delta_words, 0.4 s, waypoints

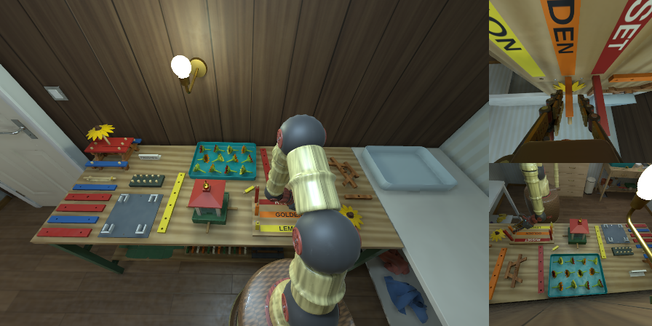R 367 834 447, 86 51 0, 1 0 100, 32. Base. Camera 926, 0 74 67, 100 0 0

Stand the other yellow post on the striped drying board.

R left 74 up 18 away 38 tipnear 1 ccw 7 tipleft 17 open 12 B500500500
